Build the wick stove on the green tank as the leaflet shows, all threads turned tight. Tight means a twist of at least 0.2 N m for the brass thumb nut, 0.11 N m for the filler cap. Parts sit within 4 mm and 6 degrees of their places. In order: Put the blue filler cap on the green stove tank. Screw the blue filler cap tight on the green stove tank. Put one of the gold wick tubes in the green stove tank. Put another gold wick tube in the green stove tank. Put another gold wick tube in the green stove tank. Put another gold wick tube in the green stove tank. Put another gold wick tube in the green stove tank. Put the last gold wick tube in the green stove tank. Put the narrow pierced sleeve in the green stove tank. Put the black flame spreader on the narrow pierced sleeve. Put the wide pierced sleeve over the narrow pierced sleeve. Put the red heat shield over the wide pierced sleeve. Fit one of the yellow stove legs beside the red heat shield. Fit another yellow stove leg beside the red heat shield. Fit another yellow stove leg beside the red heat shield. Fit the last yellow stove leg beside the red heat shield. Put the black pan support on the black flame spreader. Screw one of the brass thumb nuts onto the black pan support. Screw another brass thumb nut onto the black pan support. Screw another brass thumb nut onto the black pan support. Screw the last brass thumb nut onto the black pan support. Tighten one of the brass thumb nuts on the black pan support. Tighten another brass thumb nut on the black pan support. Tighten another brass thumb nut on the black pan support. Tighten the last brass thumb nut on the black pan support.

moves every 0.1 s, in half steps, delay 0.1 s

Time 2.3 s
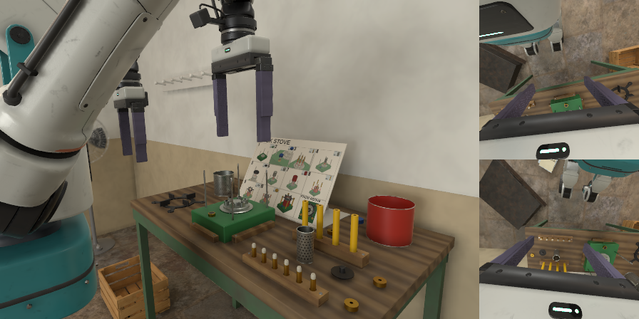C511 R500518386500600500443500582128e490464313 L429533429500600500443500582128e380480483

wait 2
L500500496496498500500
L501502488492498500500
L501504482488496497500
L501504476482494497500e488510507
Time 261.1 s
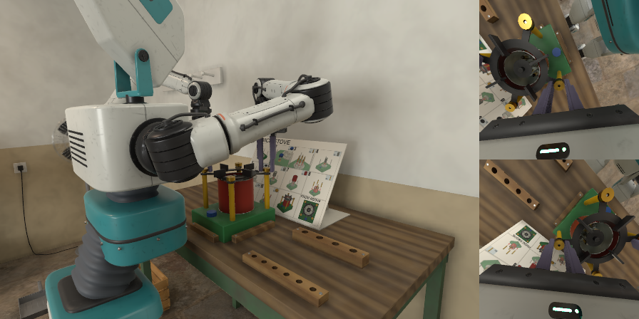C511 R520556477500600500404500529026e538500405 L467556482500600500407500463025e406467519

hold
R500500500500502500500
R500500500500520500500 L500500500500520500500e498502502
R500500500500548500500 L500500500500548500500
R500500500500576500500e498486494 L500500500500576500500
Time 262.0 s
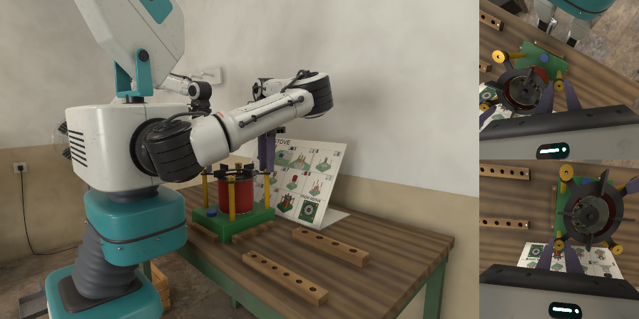C511 R520556477500600500450500586026e538497404 L467556482500600500407500536024e407473524

R500500500500610500500 L500500500498610500500
R500500500500610500500e492480496 L500500500500608500500e507530518
R500500500500610500500 L500500500500608500500
R500500500500610500500 L500500500500610500500e507526514
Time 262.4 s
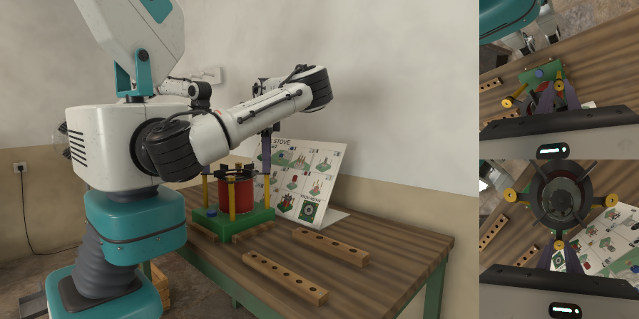C511 R520556477500600500530500595026e537493403 L467556482500600500463500593024e409480529

R500500500500610500500 L500500500500610500500
R500500500500608500500 L500500500500610500500
R500500500500608500500 L500500502500610500500e508526510
R500500500500610500500 L500500502500608500500
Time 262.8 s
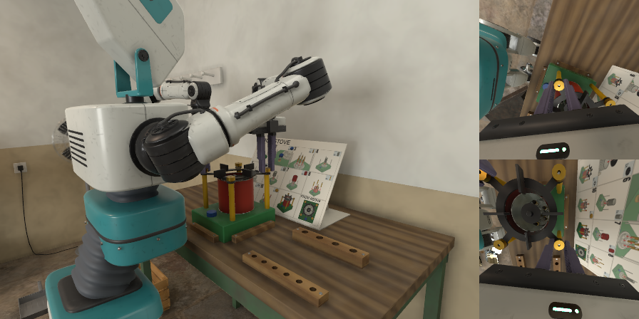C511 R520556477500600500591500542026e535490403 L467556482500600500545500590024e411487532

R500500500500610500500e486474499 L500500502500608500500
R500500500500610500500 L500500502500610500500
R500500500500610500500 L500500502500610500500e508522506
R500500500500608500500 L500500502500608500500
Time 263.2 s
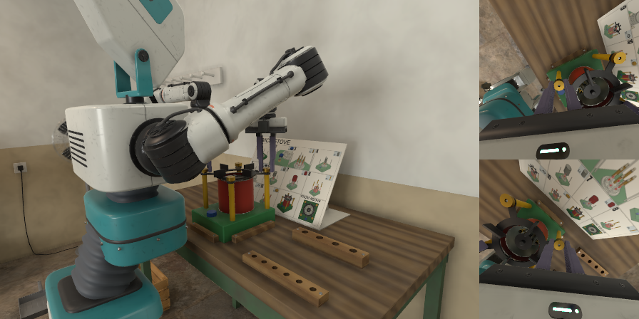C511 R520556477500600500592500461026e533485403 L467556482500600500596500527024e413493534

R500500500500608500500 L500500502500608500500
R500500500500610502500 L500500502500610500500e510522504
R500500500500610502500 L500500502500610500500
R500500500500610500500e478470501 L500500502500610500500
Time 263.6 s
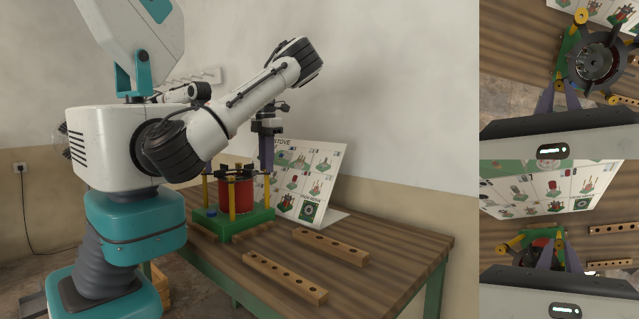C511 R520556477500600500533500406026e530480403 L467556482500600499585500447024e415498536

R500500500500610500500 L502500502500610500500
R500500500500608500500 L502500502500608500500e508518502
R500500500500608500500 L502500502500608500500
R500500500500596500500 L502500500500596500500
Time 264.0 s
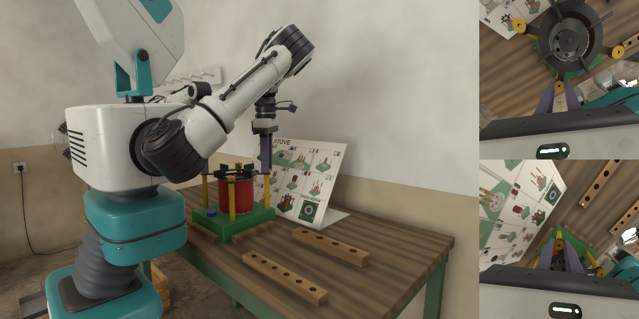C511 R520556477500600500453500412026e525474403 L467556482500600500518500402024e417503536

R500500500500578500500 L502500500500578500500
R500500500500548500500 L502500500500548498500
R500500500500518500500 L502500500500518498500
L502500500500504500500
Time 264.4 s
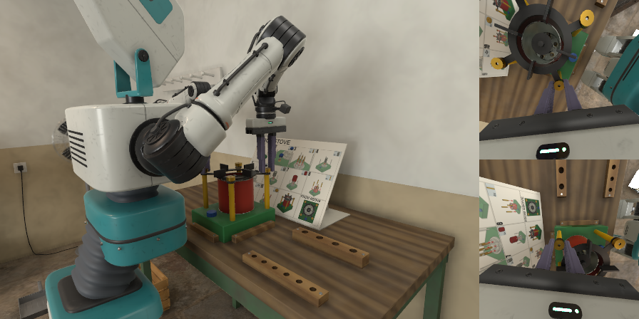C511 R520556477500600500412500452026e521471403 L467556482500600500462500408024e419507537

hold
R500500500500500500510 L502500500500500500510
R500500500500500500509 Le496490500
hold
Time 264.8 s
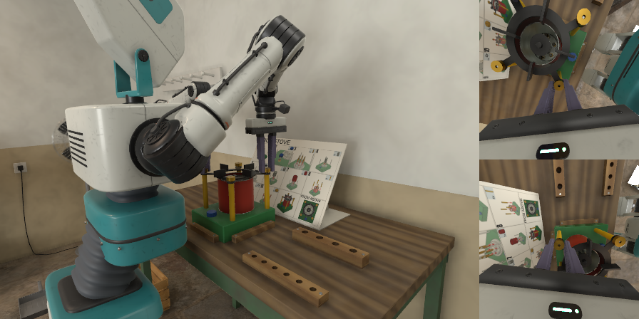C511 R520556477500600500411500454026e521471403 L467556482500600500459500409024e419507537

hold
hold
hold
L498500500500498500500
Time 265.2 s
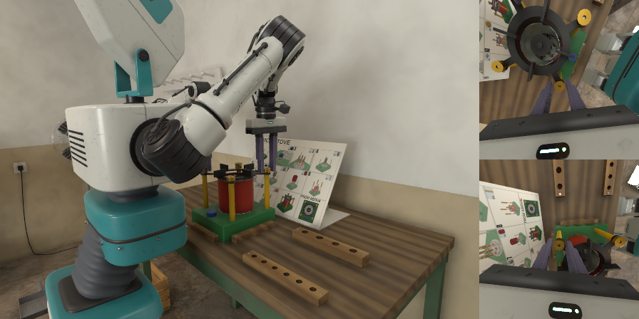C511 R520556477500600500411500454035e521470403 L467556482500600500460500409034e418506537

R500500500500480500500 L498500500500480500500
R500500500500452500500 L500500500500452500500
R500500500500426500500 L500500500500424500500
R502500500500404500500 L500500500500404500500
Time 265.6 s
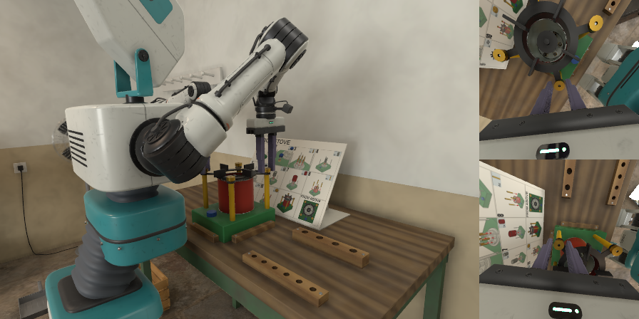C511 R520556477500600500426500433035e523472403 L467556482500600500484500401034e418505537

R500500500500394498500 L500500500500394500500e490474496
R500500500500392500500e516520499 L500500500500392500500
R500500500500390500500 L500500500500390500500
R500500500500390500500 L500500500500390500500
